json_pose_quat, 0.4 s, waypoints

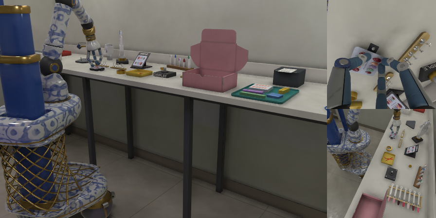R 511 -27 838, 19 -8 -98, 90 -39 20, 19, tips 0 -35 146, 7 4 147, -7 4 147. Base. Camera -1297 -922 1153, 92 24 -30, 24 -97 -1
{"arm": {"position": [0.511, -0.027, 0.838], "rotation": [0.086, 0.833, 0.544, 0.055], "gripper": 0.019, "thumb": [0.000, -0.035, 0.146], "index": [0.007, 0.004, 0.147], "middle": [-0.007, 0.004, 0.147]}, "base": [0.000, 0.000, 0.000]}

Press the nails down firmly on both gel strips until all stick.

{"arm": {"position": [0.509, -0.028, 0.838], "gripper": 0.018}}
